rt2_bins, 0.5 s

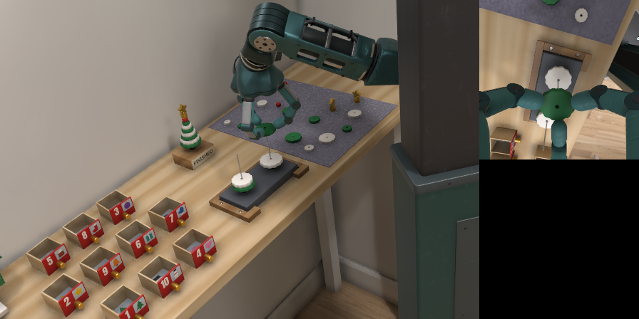R 199 278 965, 0 0 -100, -90 -43 0, 33, tips 0 -28 137, 21 12 137, -20 12 137. Base. Camera -827 353 1592, 83 -1 -55, -13 -98 -17

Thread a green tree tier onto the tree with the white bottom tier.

0 128 128 93 128 128 128 223 128 128 128 128 128 128 128 128 128 128 128 128
